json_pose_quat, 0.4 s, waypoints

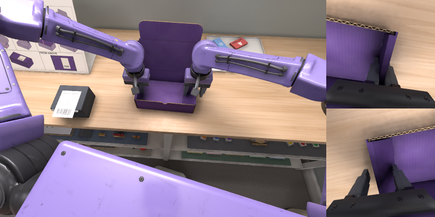R 489 0 904, 0 0 -100, -19 98 0, 56. L 446 222 884, 0 0 -100, -19 98 0, 13. Base. Head 17 63. Camera 110 18 1459, 43 13 -89, 29 -96 0
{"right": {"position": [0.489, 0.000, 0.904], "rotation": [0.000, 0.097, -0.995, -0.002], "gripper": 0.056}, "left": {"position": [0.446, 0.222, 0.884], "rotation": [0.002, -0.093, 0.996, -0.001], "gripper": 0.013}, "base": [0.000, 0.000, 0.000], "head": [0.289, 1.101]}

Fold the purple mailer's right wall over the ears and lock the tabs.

{"right": {"position": [0.490, -0.004, 0.882], "rotation": [-0.001, 0.098, -0.995, 0.000]}, "left": {"position": [0.446, 0.223, 0.884], "rotation": [0.002, -0.094, 0.996, 0.000], "gripper": 0.000}}
